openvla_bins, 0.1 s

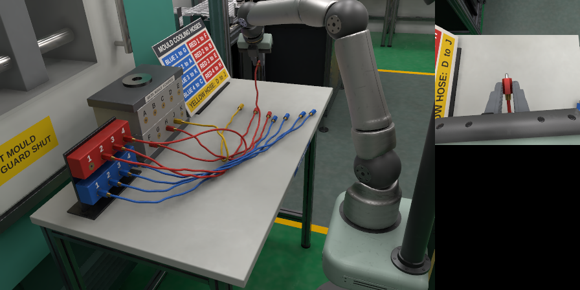R 148 -299 1433, 21 48 85, 95 10 -30, 16. Base. Camera 664, -8 -85 -52

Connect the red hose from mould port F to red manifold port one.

125 135 110 128 121 124 0 128 128 128
